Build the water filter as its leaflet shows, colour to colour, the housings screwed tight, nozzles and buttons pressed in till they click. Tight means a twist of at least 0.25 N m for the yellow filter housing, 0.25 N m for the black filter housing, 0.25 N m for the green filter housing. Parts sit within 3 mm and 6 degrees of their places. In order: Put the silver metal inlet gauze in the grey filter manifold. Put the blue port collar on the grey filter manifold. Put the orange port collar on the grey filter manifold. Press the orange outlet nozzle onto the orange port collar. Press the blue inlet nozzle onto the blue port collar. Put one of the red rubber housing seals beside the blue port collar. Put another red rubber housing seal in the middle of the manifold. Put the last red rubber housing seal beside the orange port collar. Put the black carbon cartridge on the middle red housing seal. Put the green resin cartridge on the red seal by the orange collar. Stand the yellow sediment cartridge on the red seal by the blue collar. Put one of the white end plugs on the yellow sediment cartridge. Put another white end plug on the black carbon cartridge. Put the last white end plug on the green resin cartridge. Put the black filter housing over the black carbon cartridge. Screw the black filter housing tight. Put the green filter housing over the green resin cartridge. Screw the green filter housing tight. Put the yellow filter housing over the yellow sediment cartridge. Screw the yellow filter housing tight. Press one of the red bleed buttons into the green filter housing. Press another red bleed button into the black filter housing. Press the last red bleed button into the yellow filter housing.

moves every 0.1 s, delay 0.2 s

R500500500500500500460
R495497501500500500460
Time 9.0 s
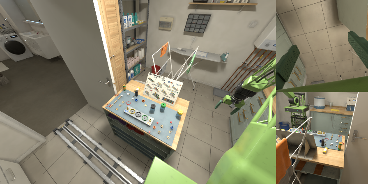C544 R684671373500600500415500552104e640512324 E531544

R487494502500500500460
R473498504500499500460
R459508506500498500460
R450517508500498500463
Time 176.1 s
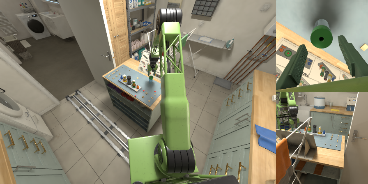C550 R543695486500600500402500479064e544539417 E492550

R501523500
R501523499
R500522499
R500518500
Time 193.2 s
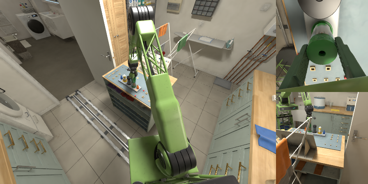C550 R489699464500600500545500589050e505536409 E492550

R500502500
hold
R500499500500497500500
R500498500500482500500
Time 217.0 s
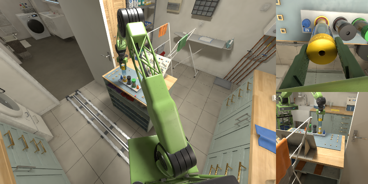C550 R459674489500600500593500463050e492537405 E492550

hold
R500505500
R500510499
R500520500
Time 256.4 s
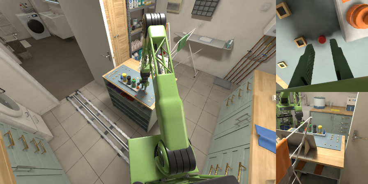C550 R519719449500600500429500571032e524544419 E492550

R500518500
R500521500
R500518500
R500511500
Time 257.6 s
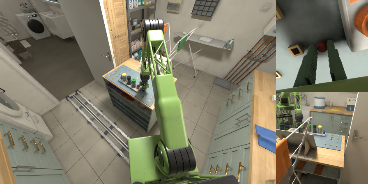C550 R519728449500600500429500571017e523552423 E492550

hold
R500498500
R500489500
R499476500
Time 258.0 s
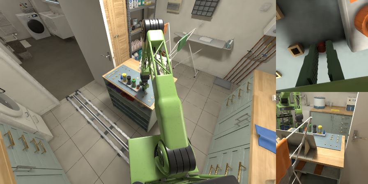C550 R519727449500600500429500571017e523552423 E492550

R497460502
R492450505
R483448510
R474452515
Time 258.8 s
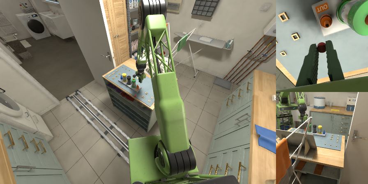C550 R504694458500600500429500571017e515528406 E492550

R453476529
R453480528
R458490525
R465501521
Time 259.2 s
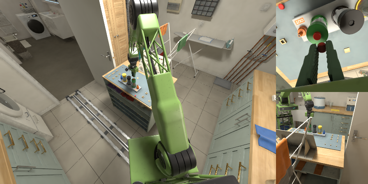C550 R484683470500600500429500571017e505528403 E492550

R479513513
R490519505
R498513501
R500505500
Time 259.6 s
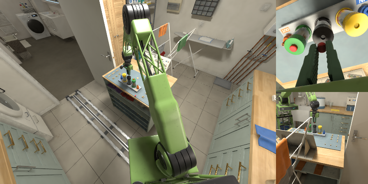C550 R474687476500600500429500571017e498535406 E492550

R501500500
hold
hold
hold
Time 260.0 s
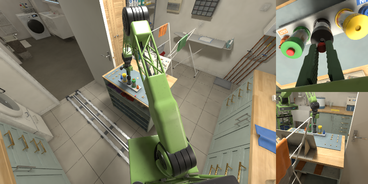C550 R474688476500600500429500571017e498536407 E492550

R500507500
R500515500
R499516500
R499511500
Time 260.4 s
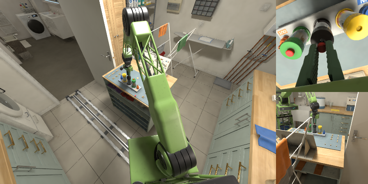C550 R474691476500600500429500571017e498538408 E492550

R500508500
R501509500
hold
hold
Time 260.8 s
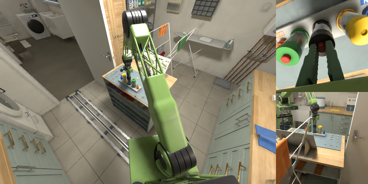C550 R474695476500600500429500571017e497540409 E492550

R500502500
R500499500
R500498500
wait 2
R500498500500500500515
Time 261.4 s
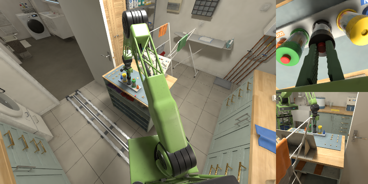C550 R474694476500600500429500571017e497540409 E492550

R500497500
hold
hold
hold
hold
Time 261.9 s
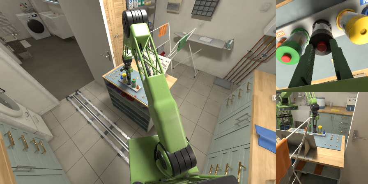C550 R474694476500600500429500571032e497539409 E492550

hold
R500499500
R500492499
R501482498
R505479490
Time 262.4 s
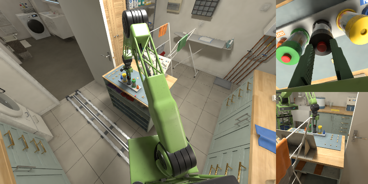C550 R474693476500600500429500571032e498538408 E492550

R510485477
R515497464
R520511454
R522520449
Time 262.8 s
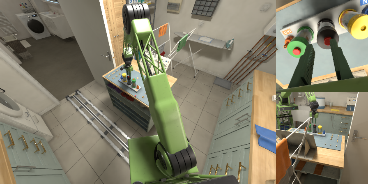C550 R477686469500600500429500571032e500530403 E492550

R522524448
R521526449
R521529451
R519535457
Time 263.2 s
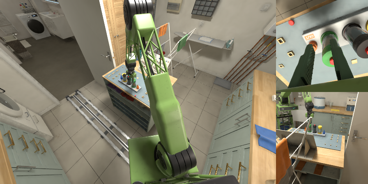C550 R486695448500600500429499571032e502527402 E492550

R515541465
R510542476
R505535489
R501522497
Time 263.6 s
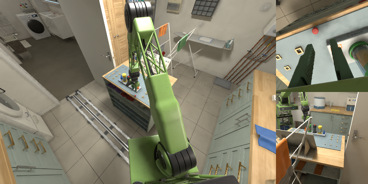C550 R493711431500600500429500571032e501536408 E492550

R500510499
hold
hold
hold
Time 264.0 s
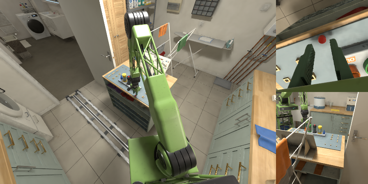C550 R494719429500600500429500571032e500542411 E492550

R500509501
R500517501
R500522501
R500518500
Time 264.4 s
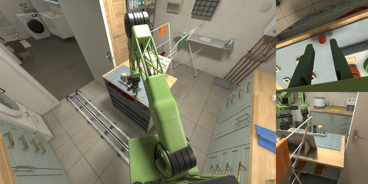C550 R494721429500600500429500571032e499545413 E492550

R500510500
R500504500
hold
hold
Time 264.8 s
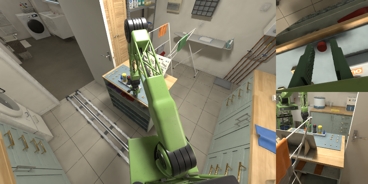C550 R494728429500600500429500571032e498550416 E492550

R500500500500501500468
hold
R500500500500500500500
hold
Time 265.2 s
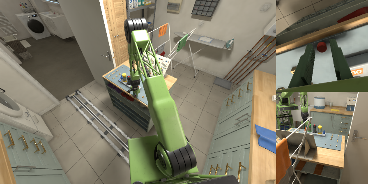C550 R494728429500600500430500571017e498550416 E492550

hold
hold
R500493500
R500481500
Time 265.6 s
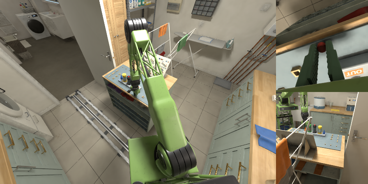C550 R494728429500600500430500571016e498550416 E492550

R498466502
R496453507
R490448516
R483451528
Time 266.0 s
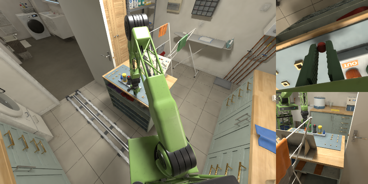C550 R493717430500600500430500571016e500538409 E492550

R477462539
R473473546
R470480550
R469484552
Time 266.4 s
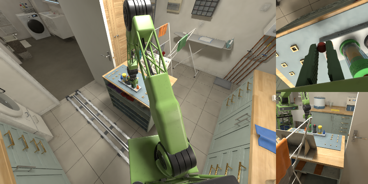C550 R486698443500600500430500571016e499528402 E492550

R469485552
R469486552
R469487552
R470488551
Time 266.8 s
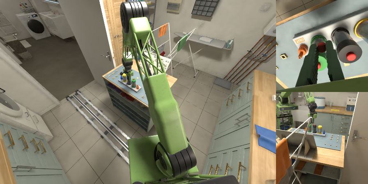C550 R471690468500600499430501571016e495534404 E492550

R474494544
R481501532
R489505519
R495504508
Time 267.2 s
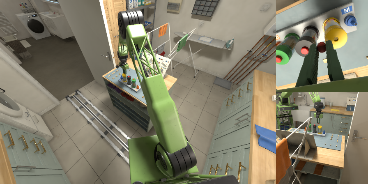C550 R461687485500600499430501571016e491544409 E492550

hold
hold
hold
R501508500
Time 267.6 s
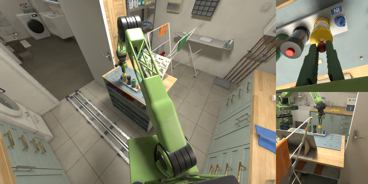C550 R459688489500600500430500571016e490546410 E492550

R501515499
R500516500
R500511500
R500508500
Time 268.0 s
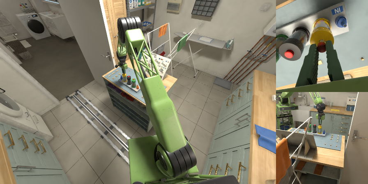C550 R459692489500600500430500571016e489549412 E492550

R500508500
R500506500
hold
hold
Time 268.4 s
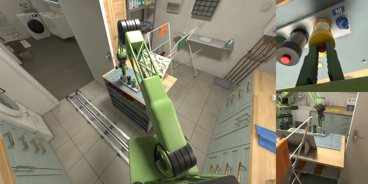C550 R459695489500600500430500571016e489550413 E492550

R500502499
R500499500
R500498499
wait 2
R500497500500500500523
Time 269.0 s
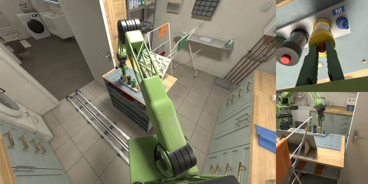C550 R459695489500600500430500571017e489549412 E492550

R500496500
hold
R500496499
R500485499
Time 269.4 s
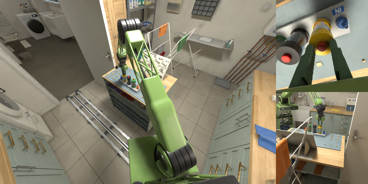C550 R459693489500600500430500571040e489549412 E492550

R502471496500498500500
R511462485500493500500
R520459473500488500500
R529466461500484500500
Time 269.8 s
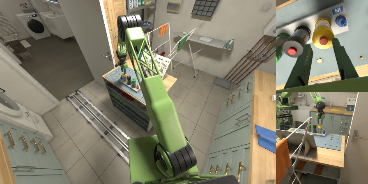C550 R461683486500600500427500568040e492540407 E492550

R533477455499482500500
R529486460499484500500
R521490470499487500500
R511496484499493499500
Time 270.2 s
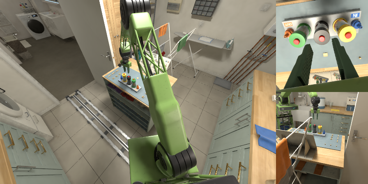C550 R473672469499600501413499548040e499522396 E492550

R504500495
hold
R500500500500500500500
hold
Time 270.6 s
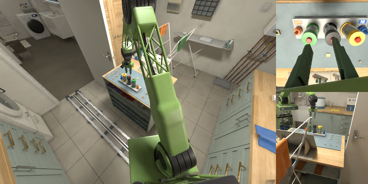C550 R476671465500600500410500543040e501519394 E492550

hold
hold
hold
hold
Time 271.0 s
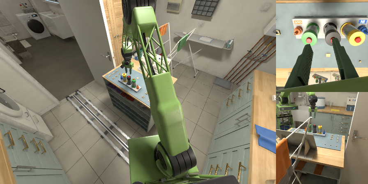C550 R476671465500600500410500543040e501519394 E492550

hold
hold
hold
hold
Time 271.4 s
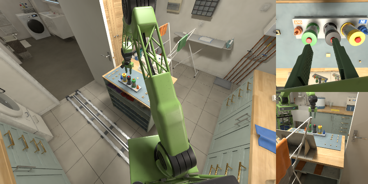C550 R476671465500600500410500543040e501519394 E492550

done
